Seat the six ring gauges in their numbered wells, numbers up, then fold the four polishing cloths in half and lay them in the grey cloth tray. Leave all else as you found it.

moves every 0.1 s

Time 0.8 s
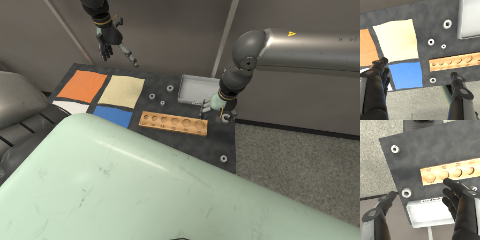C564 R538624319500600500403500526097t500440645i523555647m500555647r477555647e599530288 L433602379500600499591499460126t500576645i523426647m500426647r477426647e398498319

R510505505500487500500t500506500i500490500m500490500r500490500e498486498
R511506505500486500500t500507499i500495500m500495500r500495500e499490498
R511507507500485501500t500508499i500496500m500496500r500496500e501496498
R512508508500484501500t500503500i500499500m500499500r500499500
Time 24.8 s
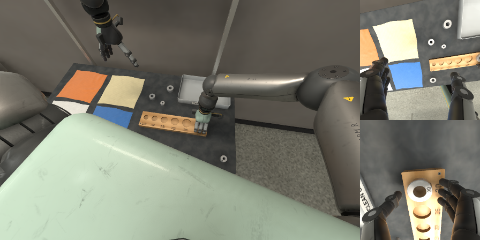C564 R528669331500600500482500402077t500452645i523547647m500547647r477546647e580557297 L433601379500600499591499460126t500576645i523426647m500426647r477426647e398498318

R501478498
R504472497
R507469495
R515467491
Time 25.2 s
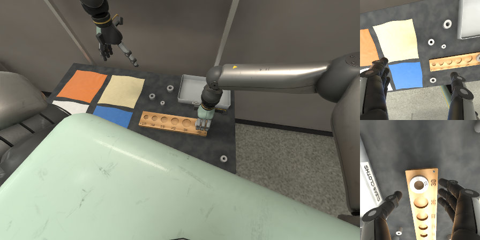C564 R530656330500600500482500402077t500452645i523546647m500547647r477546647e583548297 L433601379500600499591499460126t500576645i523426647m500426647r477426647e398498318

R524467487
R532474482
R538482478
R541488477
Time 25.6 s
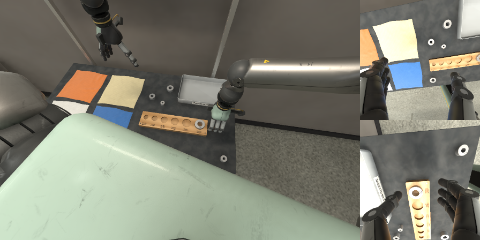C564 R544646322500600501482501402077t500452645i523546647m500547647r477546647e598540290 L433601379500600499591499460126t500576645i523426647m500426647r477426647e398498318

R542491477e534488476
R542492477
R542492476
R542492476
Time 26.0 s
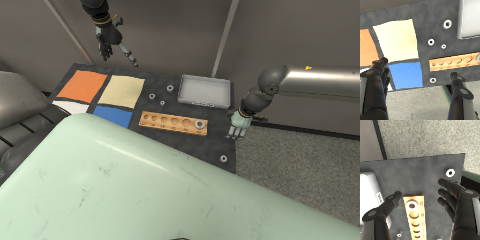C564 R562643312500600500482500402077t500452645i523546647m500547647r477546647e614535277 L433601379500600499591499460126t500576645i523426647m500426647r477426647e398498319

R542492476
R542492477e528492464
R542493477e525492463
R542492477
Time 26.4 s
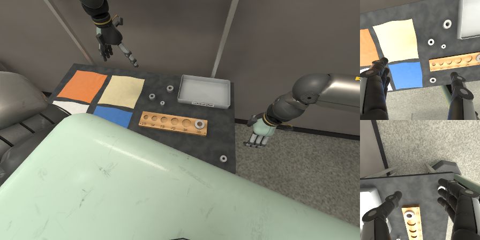C564 R581640302500600500482500402077t500452645i523546647m500547647r477546647e626532260 L432602380500600499591499460126t500576645i523426647m500426647r477426647e398498319

R541493476
R541492477
R541492477
R537493479
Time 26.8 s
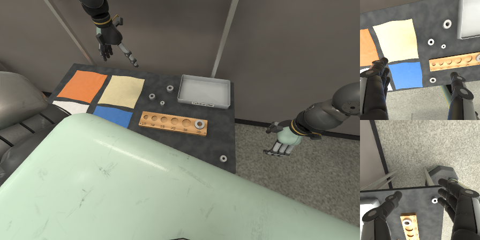C564 R598637293499600500482500402077t500452645i523546647m500547647r477546647e635532240 L432602380500600499591499460126t500576645i523426647m500426647r477426647e397498319

R534494481e509500466
R530494483e506499471
R526495486e504501476
R522496488e503503480
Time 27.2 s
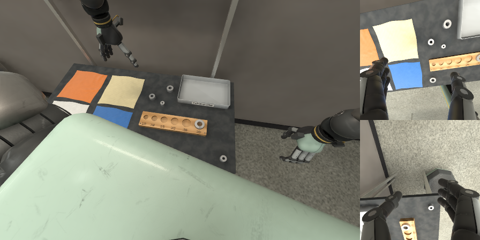C564 R611634286499600500482500402077t500452645i523546647m500547647r477546647e638532226 L432602380500600499591499460126t500576645i523426647m500426647r477426647e398498319

R518496489e502502484
R514497491
R509498494
R504498497
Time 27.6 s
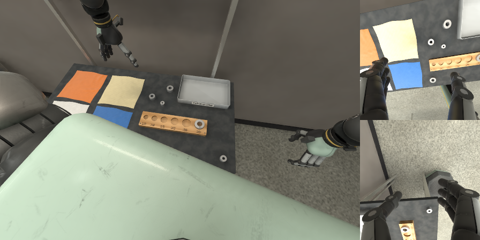C564 R616634283500600500482500402077t500452645i523546647m500547647r477546647e639533219 L432602380500600499591499460126t500576645i523426647m500426647r477426647e397498319

hold
R500499499
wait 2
L498499499
L495499499501498500500
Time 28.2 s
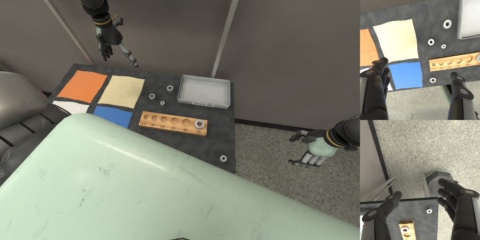C564 R617633283500600500482500402077t500452645i523546647m500547647r477546647e639533219 L432602380500600499591499459126t500576645i523426647m500426647r477426647e397498319

L491498499501495500500
L486498500501493499500
L482498501502490499500
L478499500502488499500e490503492
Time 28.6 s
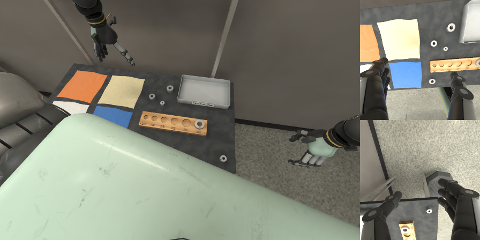C564 R617634283500600500482500402077t500452645i523546647m500547647r477546647e639533219 L427601380501600501595499470126t500576645i523426647m500426647r477426647e393500317

L474500499502486499500e488503490
L471501498502484498500e485506489
L470503497502482498500e483509488
L469506495502481497500e482512487
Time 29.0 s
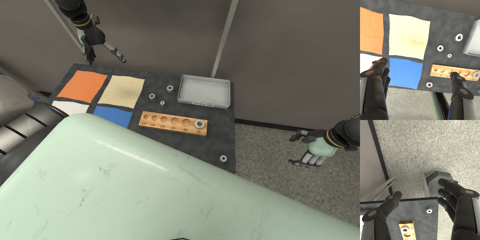C564 R617633283500600500482500402077t500452645i523546647m500547647r477546647e639533219 L415602381503600505600497493126t500576645i523426647m500426647r477426647e386503311

L468509494501480497500
L469512492500478496500
L472517490500477496500
L476521488499477495500
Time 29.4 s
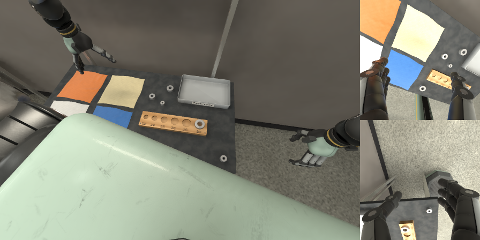C564 R617633283500600500482500402077t500452645i523546647m500547647r477546647e639533219 L402608378508599507596491526126t500576645i523426647m500426647r477426647e377511304

L481525487498477495500
L486529487497478494500e485527492
R500500499 L493533487496478494500e485534494
L499536487495478494500e488537497
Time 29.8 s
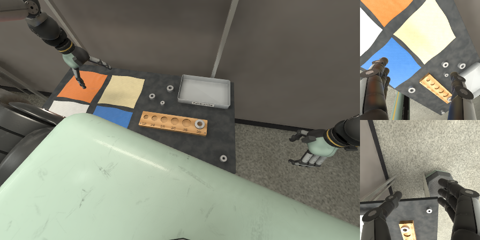C564 R617633283500600500482500402077t500452645i523546647m500547647r477546647e639533219 L395621373515599506580484558126t500576645i523426647m500426647r477426647e369523300

L507537488494480494500e492538501
L514538489494482494500e494538502
L521536491493483495500e498537507
L528535493493484496500e503536512
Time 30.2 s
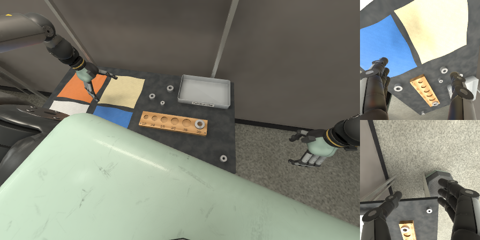C564 R617633283500600500482500402077t500452645i523546647m500547647r477546647e639533219 L401638369523597502558485580126t500576645i523426647m500426647r477426647e367539301

L532533495493486497500
L536530497493488497500
L538526498493490498500e512528520
L539523500494491500500e516523523
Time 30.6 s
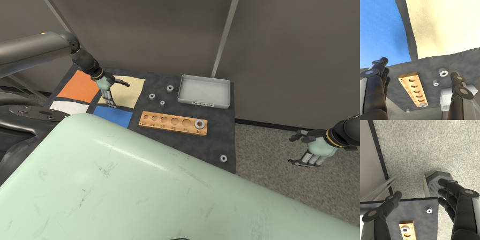C564 R617633283500600500482500402077t500452645i523546647m500547647r477546647e639533219 L415651367527596495542493590126t500576645i523426647m500426647r477426647e370552307

L543519504494491502500e521521528
L541515504495493503500e522517527
L536510505496495503500e522512525
L534507506498496504500e523507526
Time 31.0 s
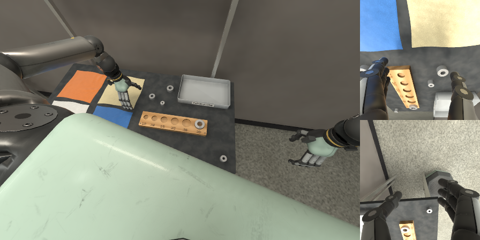C564 R617633283500600500482500402077t500452645i523546647m500547647r477546647e639533219 L433658369524597490532502595126t500576645i523426647m500426647r477426647e379560318

L530503508499496506500e524503525
L526500509500496506500e524501524
L522498510501496506500e522497521
L519496511501497506500e522494520
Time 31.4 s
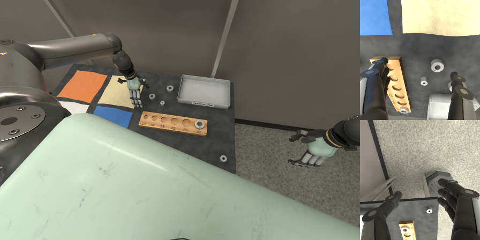C564 R617634283500600500482500402077t500452645i523546647m500547647r477546647e639533219 L444660373516598491525505597126t500576645i523426647m500426647r477426647e389560328

L516494511502497506500e522492520
L513493511503497506500e520492517
L511492511503498506500e519492515
L508492510503498506500e517494512
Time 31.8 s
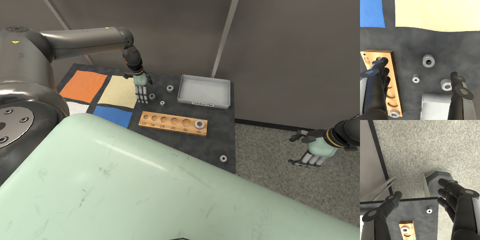C564 R616633282500600500482500402077t500452645i523546647m500547647r477546647e639533219 L450657379507600495521503598126t500576645i523426647m500426647r477426647e397556335

L506493509503498505500e515494510
L504493507503498504500e512492508
L503494506502499503500e510493506
L502496504502499502500e507497505
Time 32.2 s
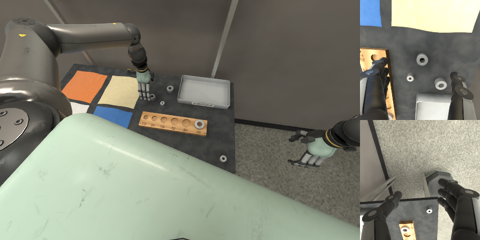C564 R616634282500600500482500402077t500452645i523546647m500547647r477546647e639534219 L452655383501600499518501598126t500576645i523426647m500426647r477426647e402554338

L500497502e506498505
hold
L500498500500500500500
hold
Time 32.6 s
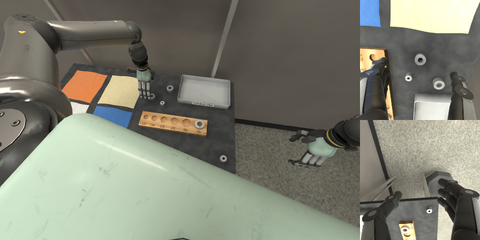C564 R616633282500600500482500402077t500452645i523546647m500547647r477546647e639533219 L453654384500600500518500598126t500576645i523426647m500426647r477426647e402552339

hold
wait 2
L499499498
L499498497
hold
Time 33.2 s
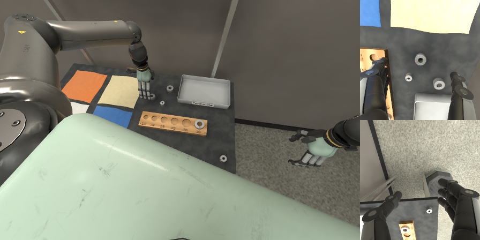C564 R616633282500600500482500402077t500452645i523546647m500547647r477546647e639533219 L452653383500600500518500598126t500576645i523426647m500426647r477426647e402552339

hold
hold
L500502499t500497500i500503500m500503500r500503500
L500505499t500494500i500506500m500506500r500506500
L500509499t500491500i500509500m500509500r500509500
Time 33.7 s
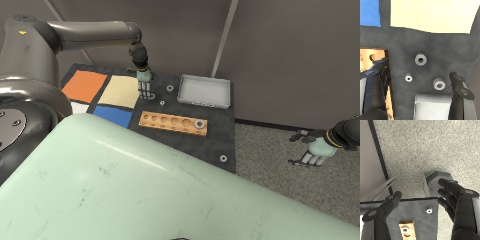C564 R616633282500600500482500402077t500452645i523546647m500547647r477546647e639533219 L452655383500600500518500598126t500573645i523429647m500429647r477429647e402552339

L500511499t500490500i500510500m500510500r500510500
L501513499t500490500i500510500m500510500r500510500
L501515499t500492500i500510500m500510500r500510500
L500516499t500494500i500510500m500510500r500510500
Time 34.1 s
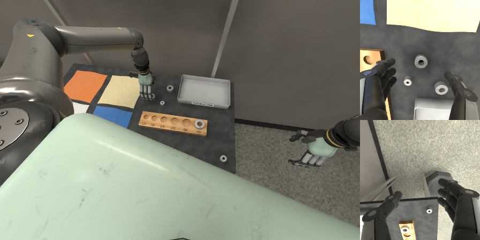C564 R616633282500600500482500402077t500452645i523546647m500547647r477546647e639533219 L453661383500600500518500598102t500561646i523442647m500442647r477442647e404555339

L500516499t500494500i500511500m500511500r500511500
L501516499t500493500i500511500m500511500r500511500
L500516499t500492499i500511500m500511500r500511500
L500516498t500492499i500511500m500511500r500511500
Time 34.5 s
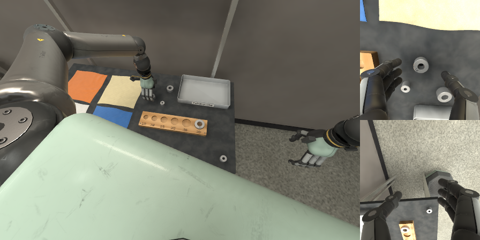C564 R616633282500600500482500402077t500452645i523546647m500547647r477546647e639533219 L453668383500600500518500598082t500554646i523455647m500455647r477455647e406559340

L500515499t500491500i500505500m500505500r500505500
L500514499t500491500i500505500m500505500r500505500
L499511499t500490500
L499507498t500499500i500502500m500502500r500502500
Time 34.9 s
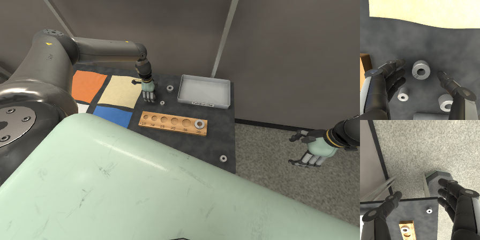C564 R616633282500600500482500402077t500452645i523546647m500547647r477546647e639533218 L453675383500600500518500598065t500545645i523462647m500462647r477462647e408562340

L500505499t500491499i500507499m500507499r500507499
Lt500498500i500501500m500501500r500501500
Lt500496500i500499500m500499500r500499500
hold
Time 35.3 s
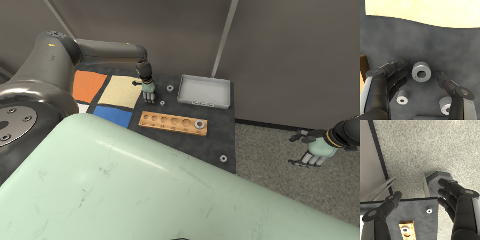C564 R616633282500600500482500402077t500452645i523546647m500547647r477546647e639533218 L453676383500600500518500598058t500540645i523464647m500464647r477464647e409563340

L499499499
Lt500498500i500502500m500502500r500502500
Lt500495500i500505500m500505500r500505500
hold
Lt500495500i500505500m500505500r500505500
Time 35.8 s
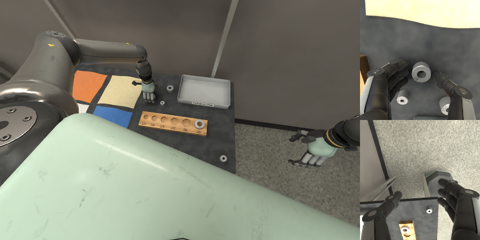C564 R616633282500600500482500402077t500452645i523546647m500547647r477546647e639533218 L453676383500600500518500598051t500536645i523467647m500467647r477467647e409563340

Lt500495500i500505500m500505500r500505500
Lt500495500i500505500m500505500r500505500
Lt500494500i500505500m500505500r500505500
Lt500494500i500505500m500505500r500505500
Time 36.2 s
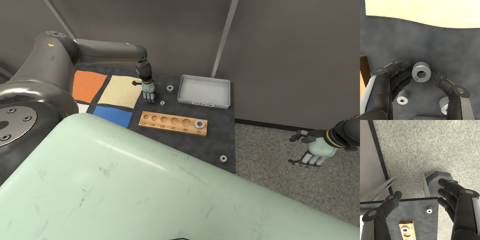C564 R616633282500600500482500402077t500452645i523546647m500547647r477546647e639533218 L453676383500600500518500598040t500531645i523473647m500473647r477473647e409563340

Lt500499500i500505500m500505500r500505500
Li500505500m500505500r500505500
Li500505500m500501500r500505500
Li500505500r500505500
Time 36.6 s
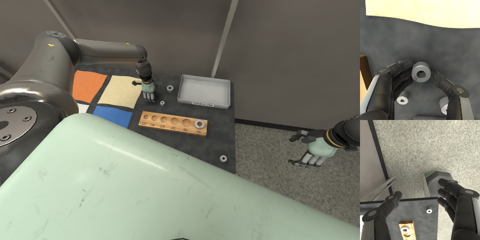C564 R616633282500600500482500402077t500452645i523546647m500547647r477546647e639533219 L453676383500600500518500598038t500531645i523479647m500475647r477479647e409563340

Li500505500r500505500
Li500505500r500505500
Li500505500r500505500
Li500505500r500505500
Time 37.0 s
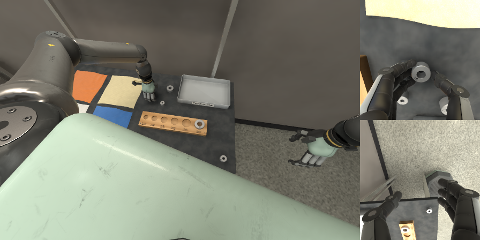C564 R616633282500600500482500402077t500452645i523546647m500547647r477546647e639533219 L453676383500600500518500598038t500531645i523484647m500475647r477485647e409563340

Li500506500r500505500
Li500500499r500505500
Lr500505500
Lr500506500
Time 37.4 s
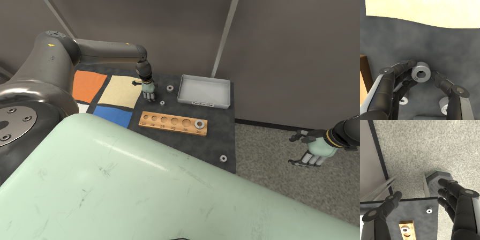C564 R616633282500600500482500402077t500452645i523546647m500547647r477546647e639533219 L453676383500600500518500598038t500531645i523485646m500475647r477490647e409563340

Lr500506500
L500494499t500496499i500501500m500503499r500502499
L500488499t500487496i500506498m500507498r500504497
L500481499t500478493i500510497m500511497r500507496
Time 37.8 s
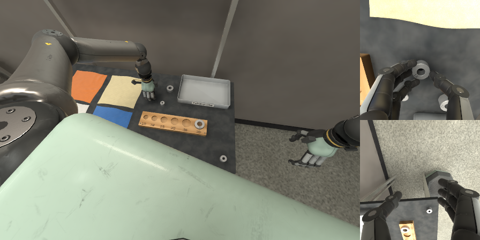C564 R616633282500600500482500402077t500452645i523546647m500547647r477546647e639533218 L453673383500600500518500598031t500526644i523487646m500477646r477495645e408562340

L501475497t500477491i500513495m500513496r500509495
L504471490t500483494i500510497m500511497r500509497
L509471481t500489496i500508498m500508498r500508498
L513479472t500511507i500494504m500495503r500493504
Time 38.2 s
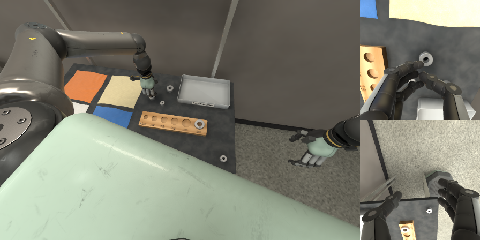C564 R616633282500600500482500402077t500452645i523546647m500547647r477546647e639533218 L456661378500600500518500598000t500506637i523498642m500490643r477505642e403557339

L516489465t500510508i500495505m500496504r500492505e497495499
L518494463t500507506i500498503m500498503e501497501
L519497463i500502501m500502501
L519499461t500497501i500503500m500505500
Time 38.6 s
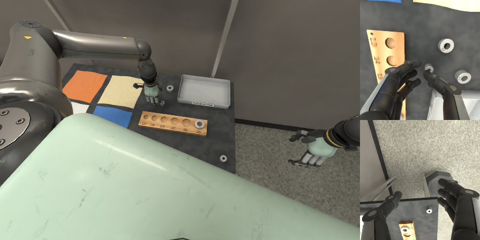C564 R616633283500600500482500402077t500452645i523546647m500547647r477546647e639533219 L464659361500600500518500598010t500515644i523495646m500487647r477497647e402555338

L519498462t500496500m500505500
L518498463t500496500m500505500
L517500465t500495500m500505500
L514504470t500496500m500505500
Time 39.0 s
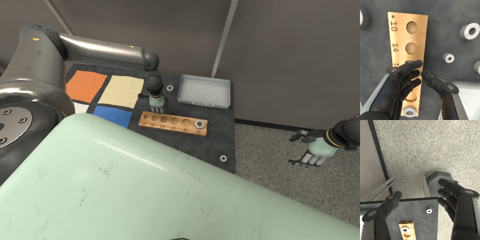C564 R616633283500600500482500402077t500452645i523546647m500547647r477546647e639533219 L472659346500600500518500598000t500510645i523496646m500493647r477497647e405558339

L512507475t500496500
L508512483t500497498i500502499m500502499r500501499
L504515491t500487494i500507497m500507497r500507497
L500514496t500479488i500512495m500513494r500511495
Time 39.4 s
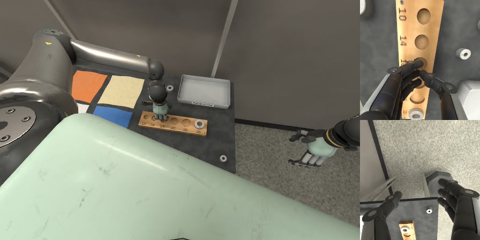C564 R616633283500600500482500402077t500452645i523546647m500547647r477546647e639533219 L475665340500600500518500598000t500506643i523500645m500494647r477500645e408562341

L499510499t500477486i500512494m500514493r500511494
L499505499t500480488i500507496m500515493
Lm500517492r500503498
hold
hold
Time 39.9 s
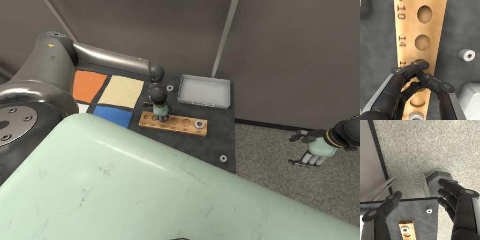C564 R616633283500600500482500402077t500452645i523546647m500547647r477546647e639533219 L475667340500600500518500598000t500501641i523509640m500490648r477509640e409563340

L500493500t500488492i500497502m500516493r500497502
L499486501t500505500i500482506m500500498r500482506
L494481508t500525504i500464507m500487499r500465507e495487500
L490480517t500532504i500463505m500480500r500463505e492484499
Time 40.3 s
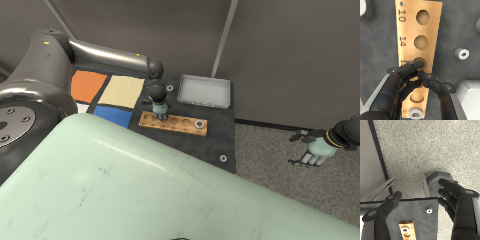C564 R616633283500600500482500402077t500452645i523546647m500547647r477546647e639533219 L474662341500600500518500598001t500507642i523493646m500488647r477493646e407560340

L484485527t500528503m500475500r500474501
L480493535t500521500i500483499r500483499
L478497538i500491499
L479498539t500507500
